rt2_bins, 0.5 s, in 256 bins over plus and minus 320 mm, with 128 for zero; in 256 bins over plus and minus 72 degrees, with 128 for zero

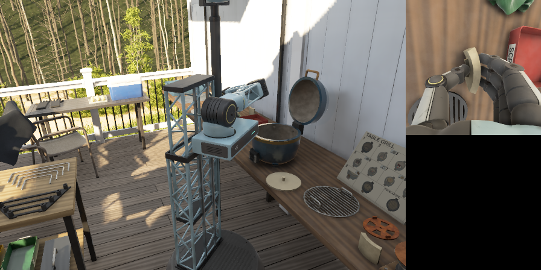R -303 874 62, -7 35 -93, 62 75 24, 17, tips 0 -20 176, 30 17 178, 0 20 178, -30 16 178. Base. Camera 690 -1177 894, -49 78 -38, 86 51 -5

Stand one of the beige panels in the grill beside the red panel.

0 128 128 134 128 128 128 255 128 136 124 128 124 126 128 123 126 128 125 126 128 128 128
